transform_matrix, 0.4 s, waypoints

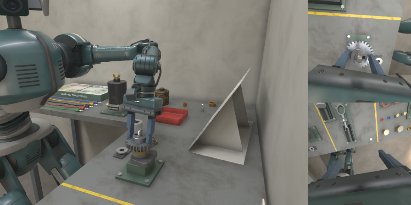R 331 -368 348, 0 0 -100, 0 -100 0, 110. L 448 18 122, -4 -17 -98, -98 18 1, 57. Base. Camera 709 -505 406, -36 88 -29, 93 38 -1
right matrix: 1.000 0.000 0.000 0.331 0.000 -1.000 0.000 -0.368 0.000 0.000 -1.000 0.348; gripper: 0.110
left matrix: -0.179 -0.983 -0.040 0.448 -0.968 0.184 -0.169 0.018 0.173 0.008 -0.985 0.122; gripper: 0.057
base: 0.000 0.000 0.000

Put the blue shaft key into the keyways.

left matrix: -0.180 -0.983 -0.039 0.448 -0.968 0.184 -0.169 0.019 0.173 0.007 -0.985 0.126
